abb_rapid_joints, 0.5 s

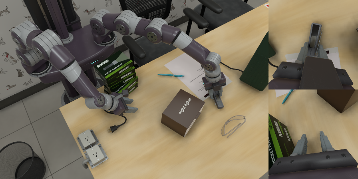R joints -19 27 37 80 75 41 55, 477 104 41, 9 70 -71, 99 -13 0, 41. L joints 27 70 1 39 -3 52 -51, 637 492 22, 27 18 -94, -40 -87 -29, 34. Torso joints 532. Camera 944 -144 954, -49 28 -83, 53 85 -3
T_ROB_R: MoveAbsJ [-19.0,26.6,36.9,79.9,74.7,40.9,54.8], vmax, fine, tool0;
T_ROB_R: g_MoveTo 41.2;
T_ROB_L: MoveAbsJ [26.8,69.7,0.6,38.9,-3.1,51.6,-51.5], vmax, fine, tool0;
T_ROB_L: g_MoveTo 33.7;
Set_torso [532.1];

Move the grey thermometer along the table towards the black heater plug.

T_ROB_R: MoveAbsJ [-19.0,26.5,36.9,80.0,74.7,40.9,54.8], vmax, fine, tool0;
T_ROB_L: MoveAbsJ [27.3,60.5,5.3,48.6,-2.5,46.1,-54.5], vmax, fine, tool0;
T_ROB_L: g_MoveTo 30.2;
